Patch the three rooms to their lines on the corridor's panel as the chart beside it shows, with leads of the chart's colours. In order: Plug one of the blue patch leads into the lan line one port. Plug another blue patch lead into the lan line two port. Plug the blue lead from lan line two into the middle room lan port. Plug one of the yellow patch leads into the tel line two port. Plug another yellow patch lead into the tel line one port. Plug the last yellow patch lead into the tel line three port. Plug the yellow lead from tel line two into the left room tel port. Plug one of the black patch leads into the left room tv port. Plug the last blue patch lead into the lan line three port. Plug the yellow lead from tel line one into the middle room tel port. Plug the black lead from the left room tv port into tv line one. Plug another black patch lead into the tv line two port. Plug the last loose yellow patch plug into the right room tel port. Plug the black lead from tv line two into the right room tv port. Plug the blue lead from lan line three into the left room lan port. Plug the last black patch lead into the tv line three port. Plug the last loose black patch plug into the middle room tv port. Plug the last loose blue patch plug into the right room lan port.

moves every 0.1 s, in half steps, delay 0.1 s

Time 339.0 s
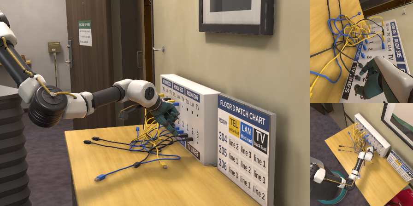C512 R516603618560580498504499600016t515525624i515569626m506544574r490540566l479539559e423564551

R483492484500540500500
R483496484500540500500
R486496485499540498500
R486498485499540498500
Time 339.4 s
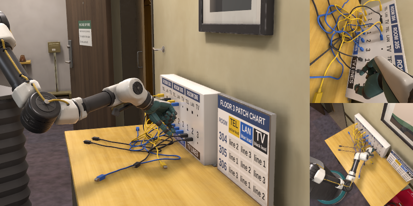C512 R512602614558580482531499595016t515525624i515569626m506544574r490540566l479539559e417568551

R489498486499540498500
R488500484500540500500
R489502486500540500500
R491504485499540498500
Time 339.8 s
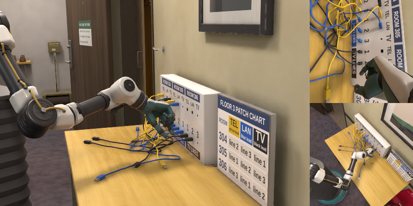C512 R510603610550580466557499582016t515525624i515569626m506544574r490540566l479539559e412574556

R491506485497538499500
R491508485497538499500
R492510484498538501500
R493510485500540500500
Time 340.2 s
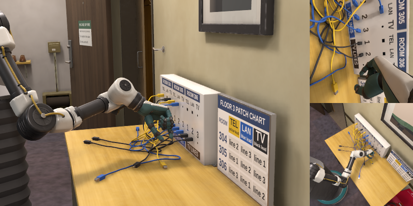C512 R508605606538579452579500561016t515525624i515569626m506544574r490540566l479539559e409579566

R492512484500540500500
R492516484499538498500
R493518485497536499500
R494520487498532501500
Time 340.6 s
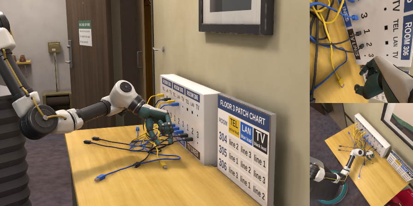C512 R506608603525579444591499541016t515525624i515569626m506544574r490540566l479539559e409581572

R496522490500526500500
R495528491500516500500
R496528493
R495518496
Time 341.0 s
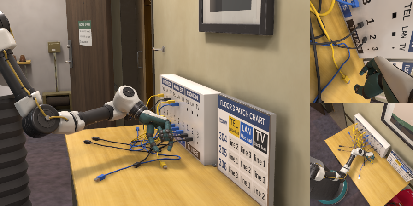C512 R505614600516579441597500526016t515525624i515569626m506544574r490540566l479539559e409581578

R497506499
hold
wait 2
R497508499
R498520497500498500500
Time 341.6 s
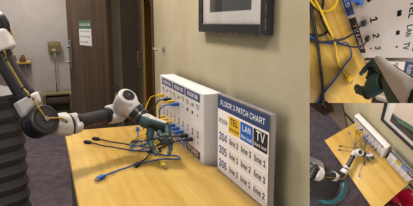C512 R505616600516579441597500526016t515525624i515569626m506544574r490540566l479539559e408582578

R498528497
R499528498499496498500
R497528499
R497526499
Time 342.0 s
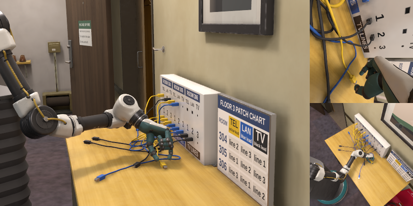C512 R505621599517579441596500527016t515525624i515569626m506544574r490540566l479539559e407582578

R498516501500500500500
R498510501
hold
hold
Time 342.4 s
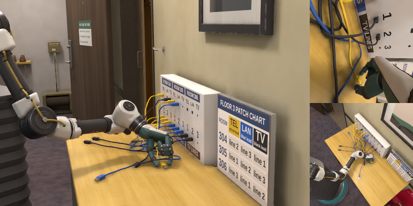C512 R505626599517579441596500528016t515525624i515569626m506544574r490540566l479539559e406583579

Ri500499500
hold
Rt501501500
Rt501512500i501488500
Rt501506499i501493499
Rt502517495i503482494m500500497r500500498l500501498
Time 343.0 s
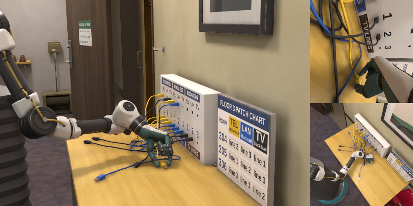C512 R505626599517579441596500528006t515532624i515562626m506544574r490540566l479539559e406583579

Rt503526490i505473489r500500497l501500497
R497494499t502523491i503477491m500500497l501500497
R498484501t501514496i502487496m500500497r500500497l501501498
R497476502t502516495i500485494m500500497r500500497l500500498
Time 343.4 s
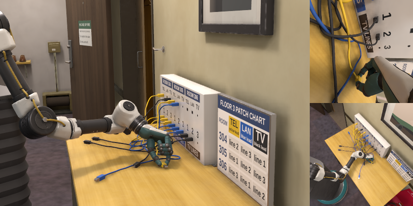C512 R506624599518578441596499528000t514535623i524557625m506544571r490540563l479539556e406583579

R498466504t506518494i495483492m500500497l500500498
R501456506t507511497i499489496m500500497r500500497l500500498
R503458512t506511497i499491497m500500497l500501498
R503468512m500500497r500501497l500501498
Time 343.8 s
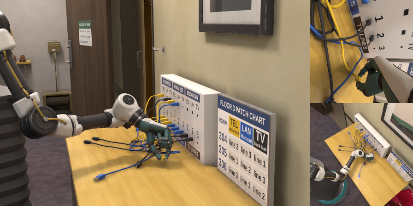C512 R506619600517579441596500528002t515534624i518558625m506544567r491540559l479540554e407582578

Rm500500497l500501498
R499492503
Rt501511496m500501498r499501499l500501499
hold
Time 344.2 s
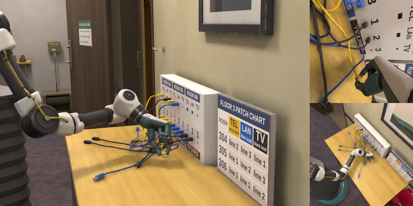C512 R506616601517579441596500528002t517534624i516559625m506544564r491541557l479541552e408582579

hold
R497490502500496500500t500511497r500501499
R496484505500490500500
R494478509500482500500
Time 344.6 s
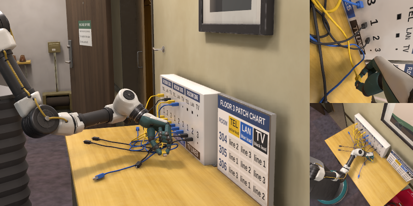C512 R506615601518579441596500529003t517534624i516559625m506545563r490542556l478542551e408582579

R493476511500474500500
R491474515500468500500
R492470517500466500500
R491470520500464500500
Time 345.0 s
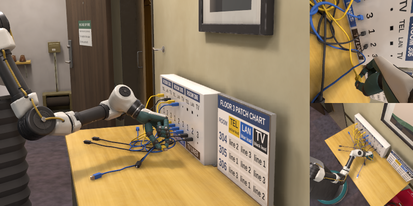C512 R505611604529579446588500547003t517534624i516559625m506545563r490542556l478542551e407582573

R492470521500464500500t499511496i502489496r500501500
R493472523500464500500
R493470523500462500500
R493472523501464502500
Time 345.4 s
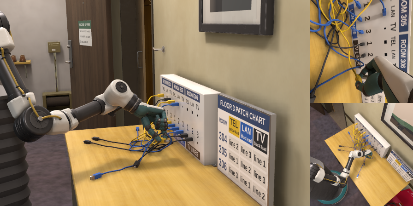C512 R505605609542579455573500568003t515534624i516559625m506545563r490543556l478542551e406580566

R493472523501464502500
R496472524500464500500
R497472525500464500500
R498472527500462500500
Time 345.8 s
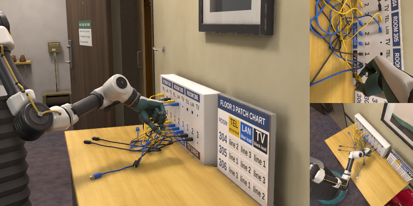C512 R504600613552579467554501584003t515534624i516559625m506545563r490543556l478542551e409577558

R497472525500462500500
R499472524500462500500
R501474525501464502500
R502474527501464502500
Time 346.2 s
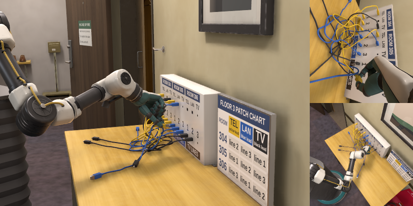C512 R504595619559579481529501596003t515534624i516559625m506545563r490543556l478542551e414571551

R505474527500464500500t502513496i502488496
R508474528500464500500t502511497i501490496
R511476529500462500500t502512496i501488496
R512476530500462500500t502515495i502486494
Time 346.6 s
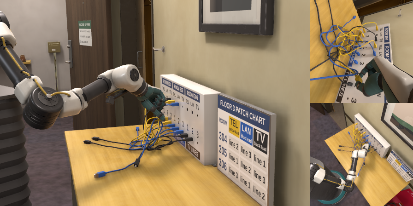C512 R506591625562579497504501600003t515534624i516559625m506545563r490543556l478542551e420564548

R515478528500464500500t503518493i503483493
R521480530501464502500t503521493i504480492
R525482529499466503500t503523491i504478491
R531484530500472500500t504525490i504476489
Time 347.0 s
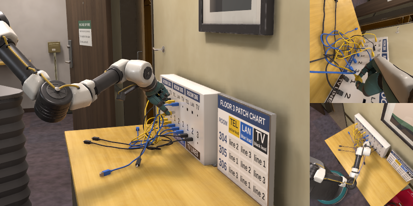C512 R510587631560579513479501598002t515535624i518559625m506545563r490543556l478542551e427560552

R537490529500480500500t503521492i501478490
R536496525500490500500t503513496i501486495l500500499
R532500518t503510497i499489496
R517500508
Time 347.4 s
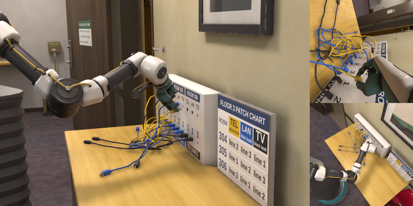C512 R518586637558579520467501594001t514535624i520559625m506545563r490543556l478542551e432560564

Rt504510497
R497494499i501490496
hold
hold
